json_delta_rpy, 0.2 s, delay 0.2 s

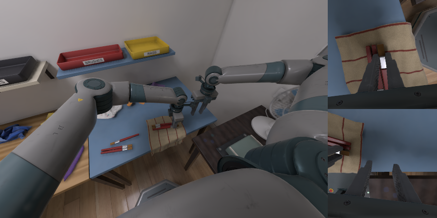R 447 -390 112, 1 8 -100, -13 -99 -8, 46. L 461 -247 29, 0 0 -100, -98 20 0, 15. Base. Head -23 49. Camera 127 -34 649, 60 -25 -76, -38 -92 0

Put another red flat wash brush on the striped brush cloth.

{"left": {"position": {"x": 0.1, "y": -0.5, "z": -0.7}, "grip": 0.07}}
